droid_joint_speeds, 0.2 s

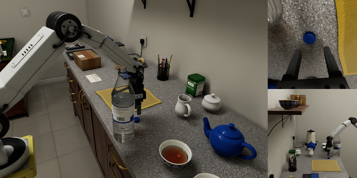R joints -14 45 87 -7 48 29, 615 110 59, 2 -9 -100, 18 98 -8, 44. Camera 267 -505 553, 41 77 -48, 88 -47 1

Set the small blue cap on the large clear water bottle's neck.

[-0.01, 0.08, -0.07, -0.02, 0.10, -0.07, 0.35]
